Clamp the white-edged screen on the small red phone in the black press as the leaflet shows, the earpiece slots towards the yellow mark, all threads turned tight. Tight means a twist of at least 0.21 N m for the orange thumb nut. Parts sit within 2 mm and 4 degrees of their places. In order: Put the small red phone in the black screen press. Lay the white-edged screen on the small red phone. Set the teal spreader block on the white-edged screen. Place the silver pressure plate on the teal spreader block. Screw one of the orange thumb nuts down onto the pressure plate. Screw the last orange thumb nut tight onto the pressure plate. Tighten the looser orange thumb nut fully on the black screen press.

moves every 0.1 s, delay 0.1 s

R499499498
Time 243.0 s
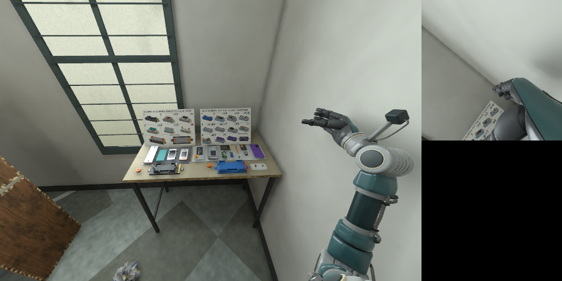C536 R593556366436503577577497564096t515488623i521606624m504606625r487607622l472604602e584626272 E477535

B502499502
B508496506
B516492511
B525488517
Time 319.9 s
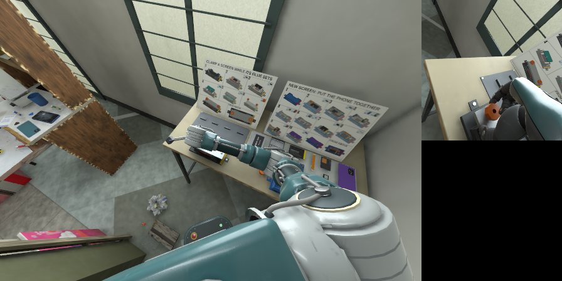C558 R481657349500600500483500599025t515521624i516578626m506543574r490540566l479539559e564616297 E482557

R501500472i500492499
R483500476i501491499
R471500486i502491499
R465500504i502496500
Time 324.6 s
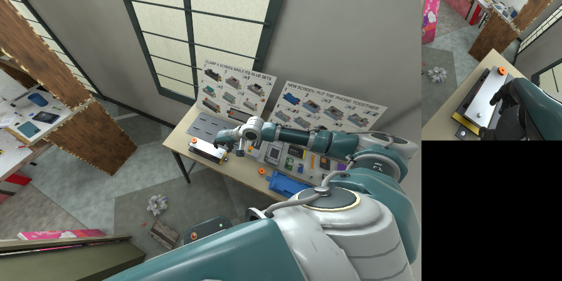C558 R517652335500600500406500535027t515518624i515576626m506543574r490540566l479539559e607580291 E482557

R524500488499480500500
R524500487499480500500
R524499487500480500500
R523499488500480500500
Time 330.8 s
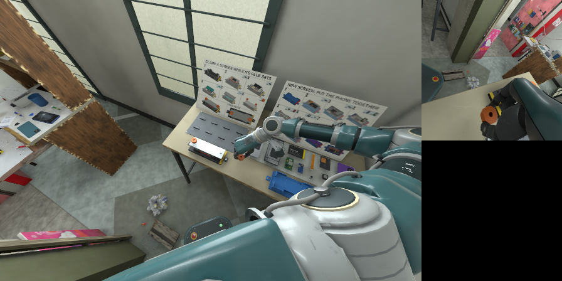C558 R535652326500600500401500484014t515526624i515565626m507545563r490542556l478542551e613569286 E482557

R465500512500517500500
R468501511501514500500
R472502509501510500500
R477502506500507500500
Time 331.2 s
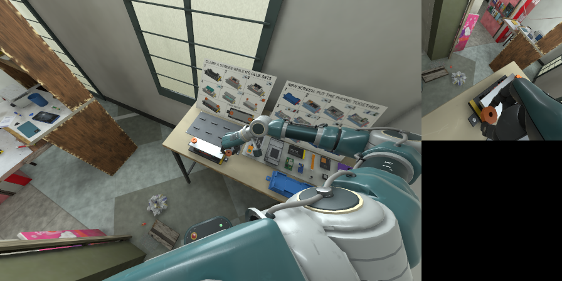C558 R521652332500600500400501508014t515526624i515565626m507545563r490542556l478542551e609576290 E482557

R485501504500504500500
hold
R498500499501501500500
hold
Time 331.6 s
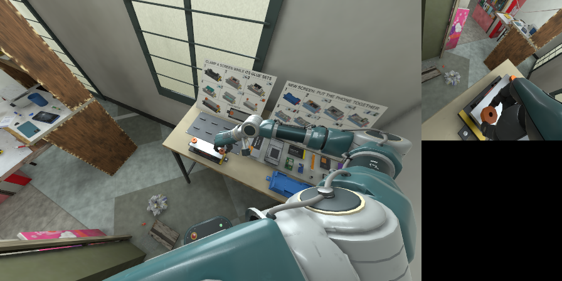C558 R514653334500600500401500515014t515526624i515565626m507545563r490542556l478542551e605581293 E482557

hold
hold
R499500500
R499501501
R498502501
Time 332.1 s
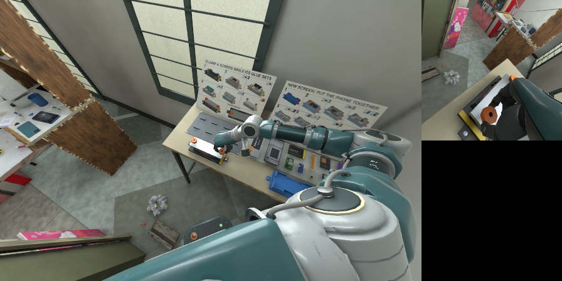C558 R514653334500600500401500515014t515526624i515565626m507545563r490542556l478542551e605581293 E482557

R498502501
R499503500
R499504499
R499504499
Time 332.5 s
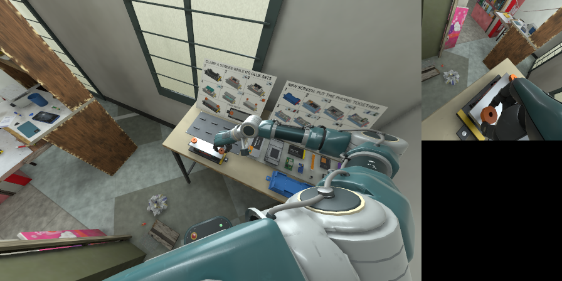C558 R514655335500600500401500515014t515526624i515565626m507545563r490542556l478542551e604582293 E482557

R499504499
R500504499
hold
R500500498
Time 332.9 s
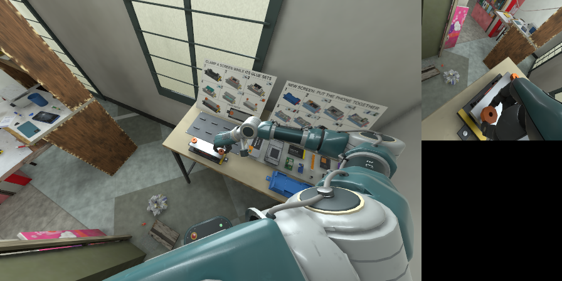C558 R514656335500600500401500515014t515527624i515565626m507545563r490542556l478542551e604583293 E482557

hold
hold
R500500498500510500500
R499501498500528499500
R499501498500542499500
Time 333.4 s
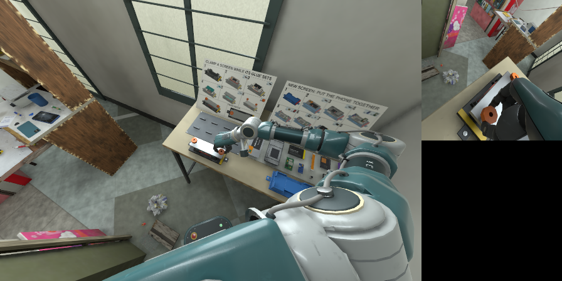C558 R514657335500600500402500520014t515527624i515565626m507545563r490542556l478542551e605582293 E482557

R498501498500548500500
R497501499500550500500
R497501499500551500500
R497501499501551499500t505521494i504478492r500501500
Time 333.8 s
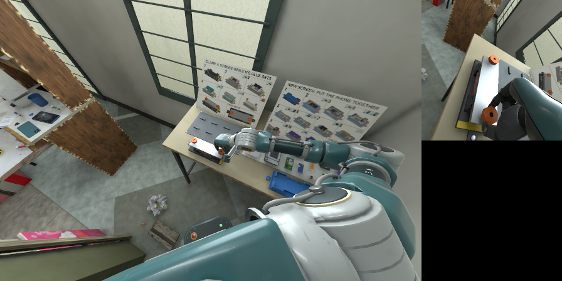C558 R514657335500600499432501574014t513527624i515565626m507545563r490542556l478542551e605589287 E482557

R497501499501543499500
R497501499501525500500
hold
Rt508522494i503479493
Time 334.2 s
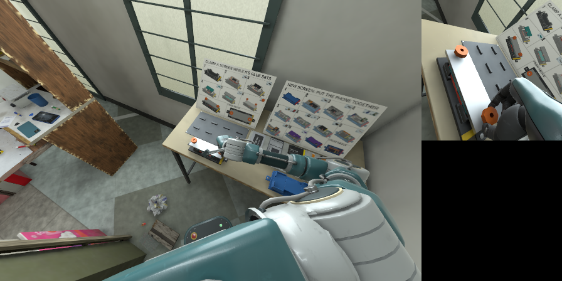C557 R514657335500600500483500598014t512526624i516564625m507545563r490543556l478542551e597604283 E482557

hold
R499500499500500500500
hold
hold
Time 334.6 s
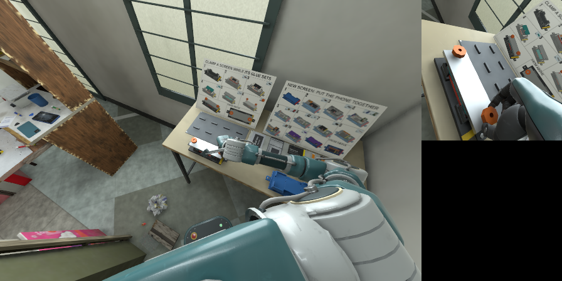C557 R514657335500600500484500599014t513526624i515565625m507545563r490543556l478542551e597604283 E482557

R498500499
Rt504516496i502485496
Rt501505499i500496499
Rt500499500i500501500
Rt500499500i500501500
Rt501498500i501502500
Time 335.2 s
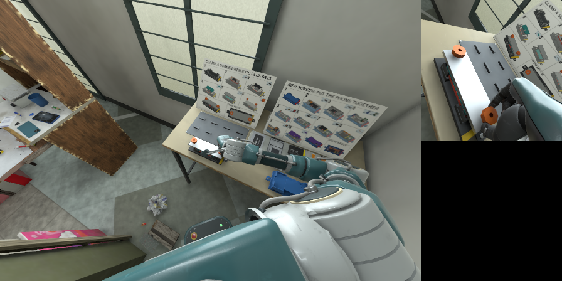C557 R514657335500600500484500599016t513525624i515566626m507545563r490543556l478542551e597604283 E482557

Rt501498500
Rt501494500i500507500m500499502r500499502l500499501
Rt501495500m500498506r500498503l500498504
Rt501498500m500498507r500499503l501497504
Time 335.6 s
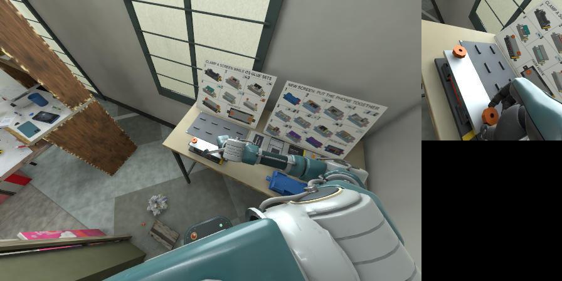C558 R514657335500600500484500599020t514522624i516569626m507545563r490543556l478542551e597604283 E482557

Rm500499507r500499506l501499505
R502499496m500500506r500499505
R512498487500500499500r500500504l500500502
R520497477r500500502l500500502
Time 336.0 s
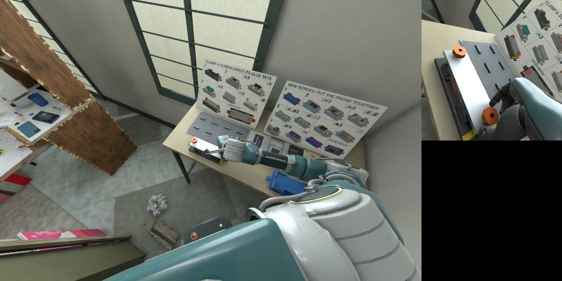C558 R514657335500600500484500599024t515520624i515574626m507543572r490541563l479539556e597604283 E482557

R514498471r500500502
R501499471499500500500i500494499l500500502
R483500477i501491499
R470500488i502491499
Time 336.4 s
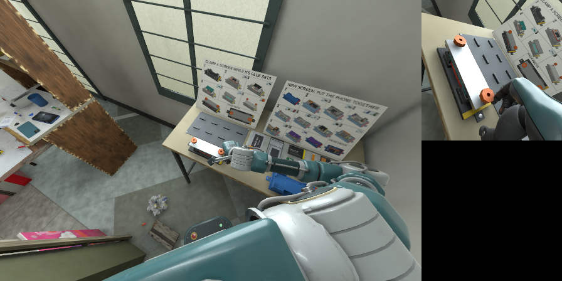C558 R520656326501600500484500599027t515520624i513579626m507543574r490541565l478539558e603599278 E482557

R464500506i502496499l501500501
R475501523i501500500
R499501525i500502500
R521500517i499503501e518479503
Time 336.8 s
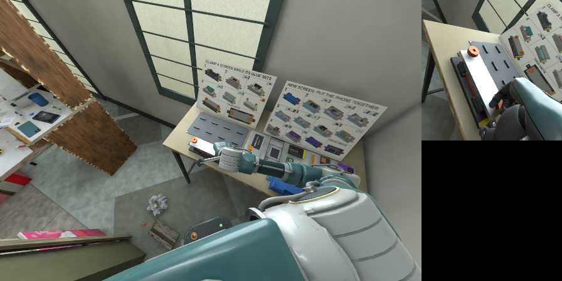C557 R510656328500600500484501599022t515520624i516570624m507543574r490541566l479539560e594609281 E482557

R531499502e528471496
R529500490i499500500
R515500477
R499500472i500493499
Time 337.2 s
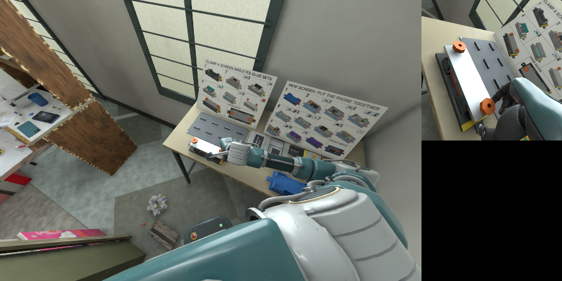C558 R519656331500600500484500599026t515520624i515579626m507543574r490541566l479539560e602600280 E482557

R482500477i501492499
R470500488i502491500
R465500506
R475501522500499500500i500501501
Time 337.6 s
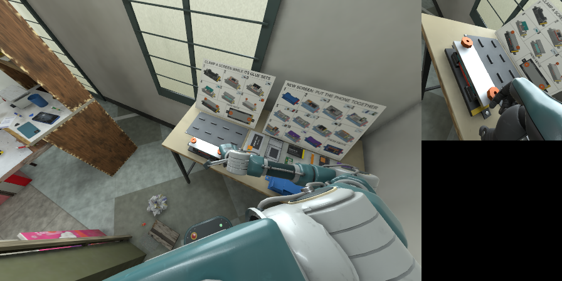C557 R514656324500600500484500599022t515520624i515569625m507543574r490541566l479539560e598605278 E482557

R499500524i500502500
R521500516i500503500
R531499502i500503500
R528500489e526473493
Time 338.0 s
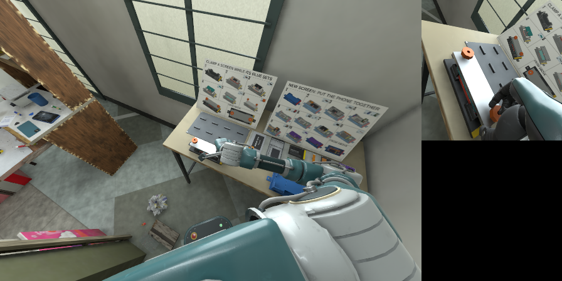C558 R513657331500600500483500599023t515520624i516573626m507543574r490541566l479539560e597606280 E482557

R515500477
R499500472i500492499
R482500477i500491499
R470500487i502490499
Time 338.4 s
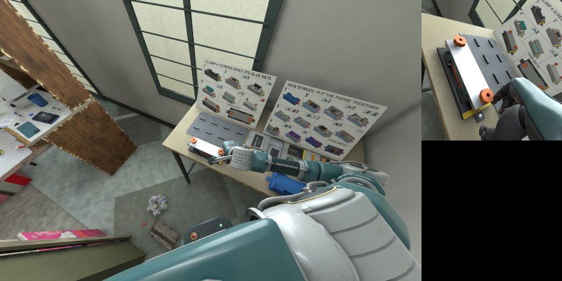C558 R520657326500600500484500599026t515520624i513579626m507543574r490541566l479539560e603599278 E482557

R464500505
R475501522
R499500524i500503501
R521500517i500504501
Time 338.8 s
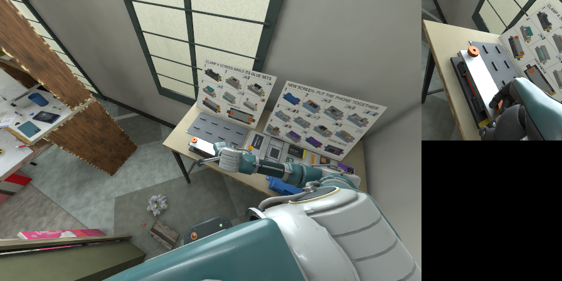C557 R510657328500600500484500599022t515520624i515569625m507543574r490541566l479539560e594609281 E482557

R531499502
R529500489
R516500477
R499500472i500492499
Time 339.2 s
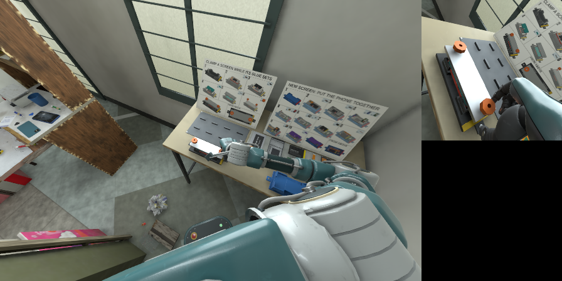C558 R519657331500600500483500599027t515520624i515580626m507543574r490541566l479539560e602601279 E482557

R481500477i501491499e491513498
R470500487i502491499
R465500506i501497500
R475501522i500501500
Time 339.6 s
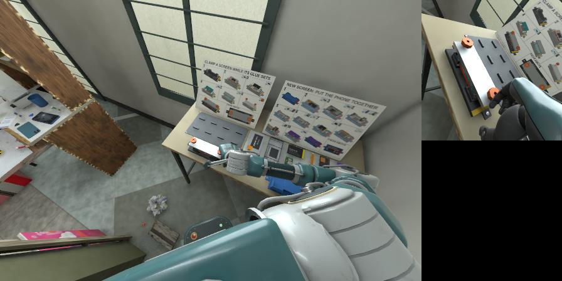C557 R514657324500600500484500599022t515520624i515569625m507543574r490541566l479539560e598605278 E482557

R499500524i500503500
R521500516
R531499501i500503501
R530500491
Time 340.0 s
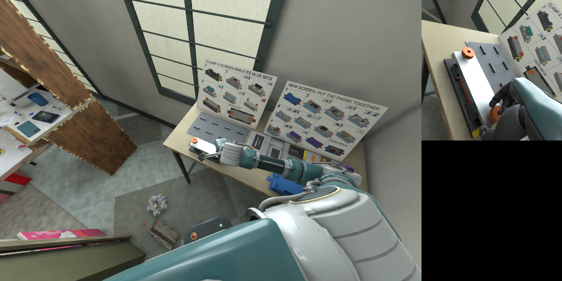C558 R513657331500600500483500599023t515520624i516573625m507543574r490541566l479539560e597606280 E482557

R525500492
R514500500i500492499
R489500510
R470500513i500499500e475523514
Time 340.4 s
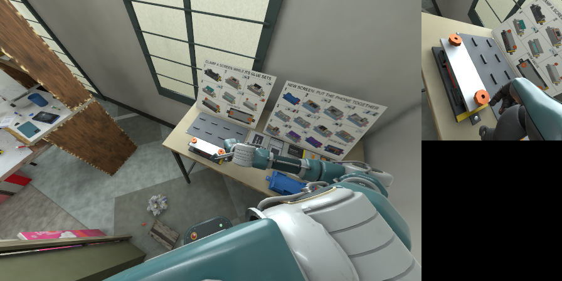C557 R522657331500600500483500599024t515520624i515574626m507543574r490541566l479539560e604598278 E482557

R473499508i500501500
hold
hold
hold
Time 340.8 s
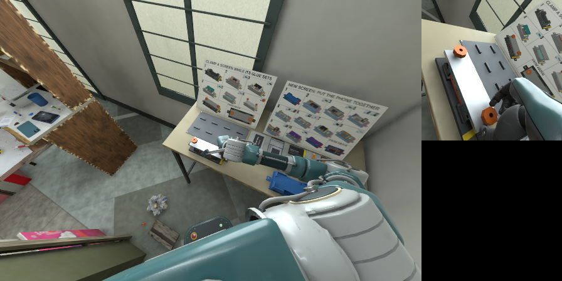C558 R515657335500600500484500599023t515520624i515573625m507543574r490541566l479539560e597605282 E482557

hold
R500500498
R509500490
R518500480
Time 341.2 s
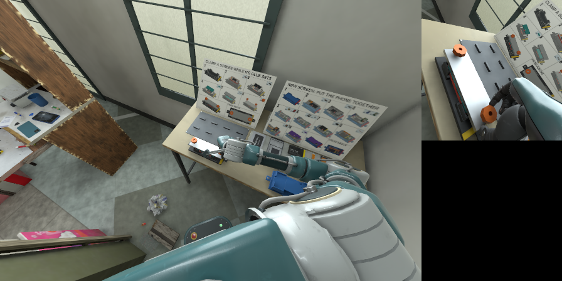C558 R515657334500600500484500599024t515520624i515573625m507543574r490541566l479539560e597604282 E482557

R515499473
R502500471i500494500
R484500476i501491500
R471500486i502491500
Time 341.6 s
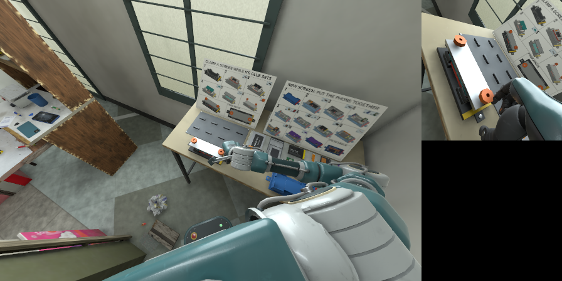C558 R520657326500600500484500599026t515520624i513579625m507543574r490541566l479539560e603600277 E482557

R465500505i502495500
R473501522i501500500
R497500525i500502500
R520500518i499503500e516481504
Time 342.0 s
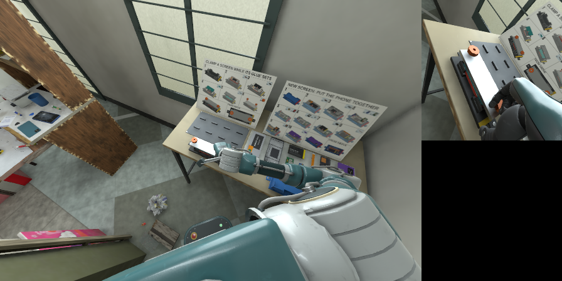C557 R510657327500600500484500599022t515520624i516570625m507543574r490541566l479539560e594610280 E482557

R531500503e527472497
R528500490
R516500478
R501500473i500492499
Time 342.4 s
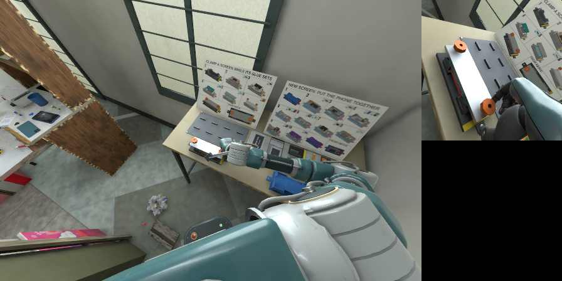C558 R519657331500600500483500599027t515520624i514580626m507543574r490541566l479539560e601601279 E482557

R484500476i501491499
R471500486i502490499
R465500503i502495500
R473501521i501500500
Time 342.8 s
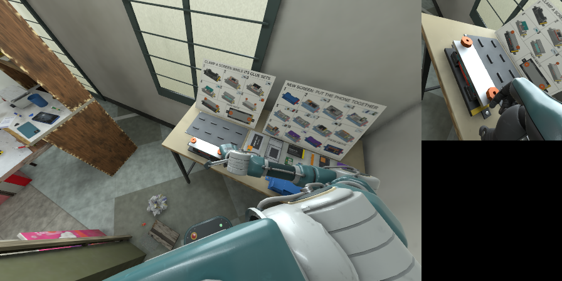C557 R515657324500600500484500599022t515520624i515569625m507543574r490541566l479539560e598605277 E482557

R497500525i500503500
R519500518i499504500
R531500504
R530500491i499501501
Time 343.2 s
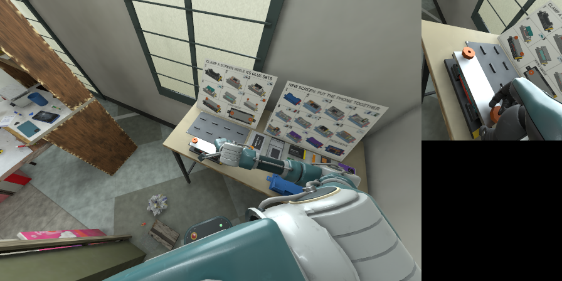C558 R513657331500600500483500599023t515520624i516572625m507543574r490541566l479539560e596607280 E482557

R521500476e523477490
R507499467i500493500
R484499474i501495499
R467500490
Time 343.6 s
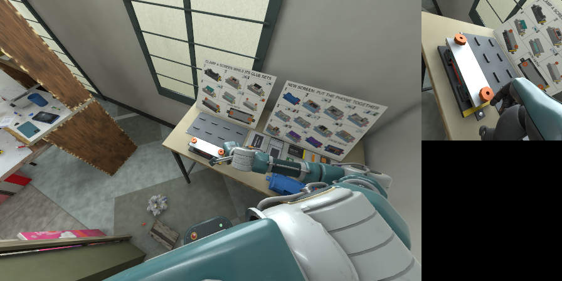C558 R521657325500600500483500599024t515520624i514575626m507543574r490541566l479539560e604599276 E482557

R464500511i501500500
R475500524
R499500525i500501500
R520500518
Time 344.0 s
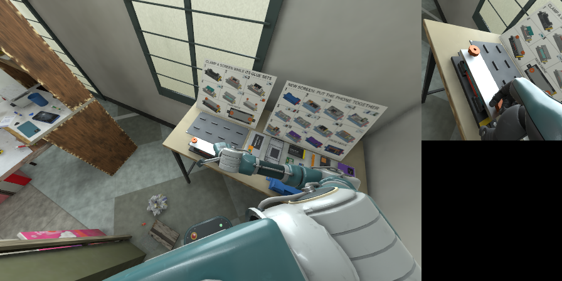C557 R510657327500600500484500599023t515520624i516573625m507543574r490541566l479539560e594610279 E482557

R531500504
R530500492i499500500
R521500476i499495500e523477489
R507500467i500492500
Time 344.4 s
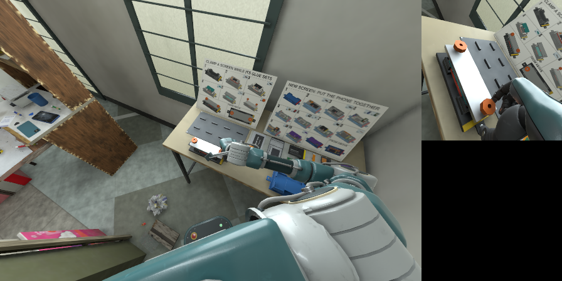C558 R519657331500600500483500599026t515520624i515579626m507543574r490541566l479539560e601602278 E482557

R484499474i500494500
R467499491i500497500
R464500511i500501500
R475500524
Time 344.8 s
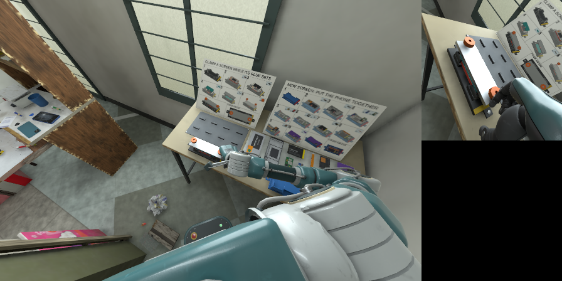C557 R515657323500600500483500599023t515520624i515571626m507543574r490541566l479539560e599606276 E482557

R499500525
R518500519
R520500513
R510500509
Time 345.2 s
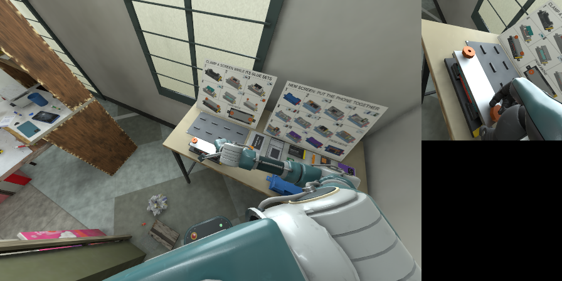C558 R513657331500600500483500599024t515520624i515573626m507543574r490541566l479539560e596608279 E482557

R502499505
hold
hold
R499500499
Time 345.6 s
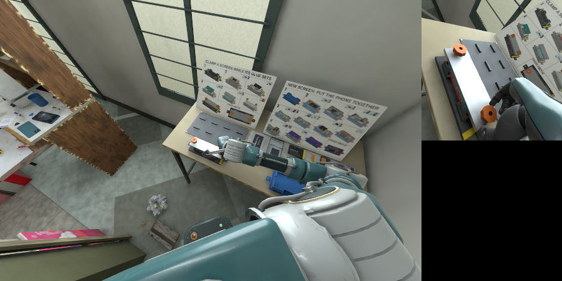C558 R515657335500600500483500599024t515520624i515574626m507543574r490541566l479539560e597606280 E482557

hold
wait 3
Ri500501500m499500501
Rt500494501i501508501m499501510
Rt500483501i503519501m498510530
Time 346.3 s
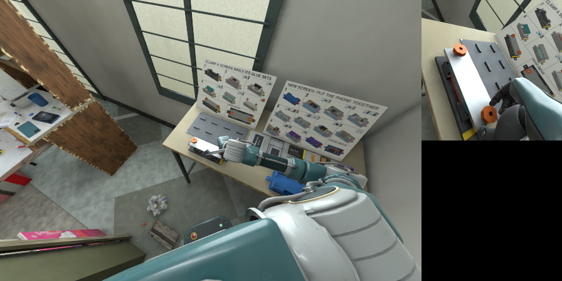C558 R515657335500600500484500599024t515520624i515574626m507543574r490541566l479539560e597606280 E482557

Rt500473500i507527500m498536547
Rt500474498m500558540
Ri506514497m502547520
Rm501541509
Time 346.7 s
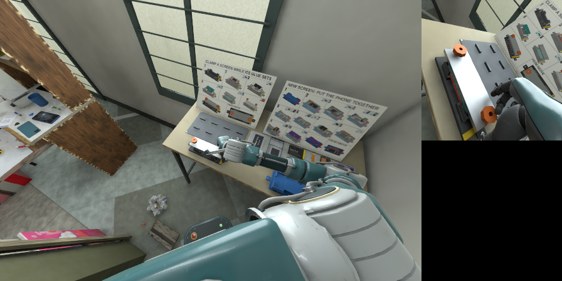C557 R514657335500600500483500599072t515495625i521600626m504563616r490541566l479539560e597606280 E482557

Rm502532500
Rm500511500
Rm500503500
R499498498500499500500t500501500i500496501m500496501
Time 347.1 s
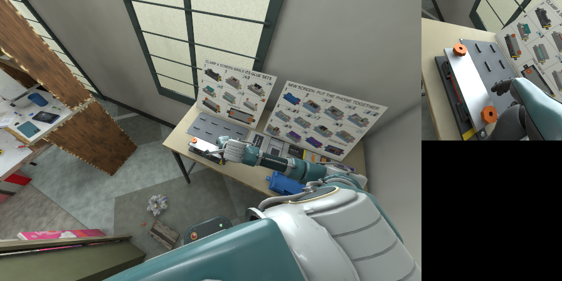C558 R515658335500600500484500599096t515488623i524606624m506609624r490541566l479539560e597606280 E482557

R500499498500482500500t500506501i500488501m500491500e515478507
R500500499500460500500t500512501i500484501m500487500
R501501500500449500500t500515501i500486501m500488500
R500500499500450501500t500513500i500487500m500487500
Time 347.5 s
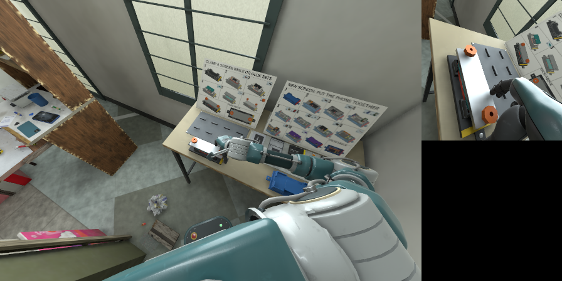C557 R515658335501600499459501591088t515494624i524594625m506600625r490541566l479539560e602599283 E482557

R499499499500455501500t500512500i500487500m500487500e509462520
R500499500500459501500t500513500i500489500m500488500
R500499501500462501500t500512500i500495500m500488500
R500499500500463501500t500504500i500497500m500495500
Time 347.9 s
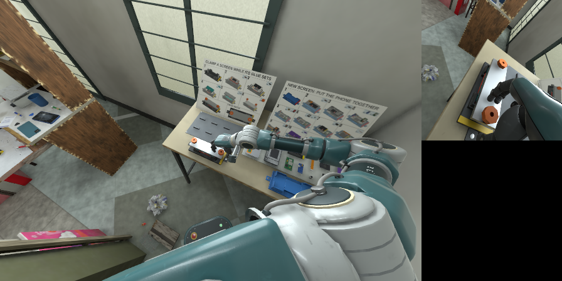C558 R514658335501600500412501547056t515510624i524578625m506584625r490541566l479539560e605584290 E482557

R499499499500462500500t500503500m500495500
R498499499500460500500t501500500i500498500m500499500
R498499499500456501500t500499500i500499500
R498499499500450501500t500502500i500498500m500499500
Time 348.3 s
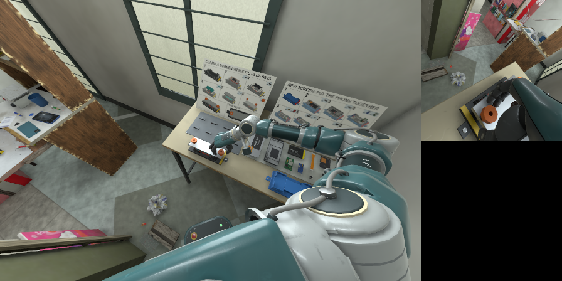C558 R514658335501600500400501495045t515516624i524576625m506577625r490541566l479539560e601584296 E482557

R498499499500445500500t500511498i499495499m500495499r500500498l500500498
R498499498500442500500t500502500i500499500m500499500r500499500l500499500
R499499498499442499500i500502500l500499500
R500500498500442499500l500500501e459501530
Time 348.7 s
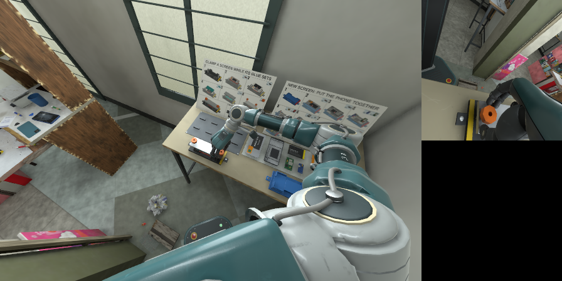C558 R514658335499600501430500429035t515523624i523572625m506574624r490541565l479539559e589589305 E482557

R500499499500450499500r500500501
R501499499500471499500
hold
hold
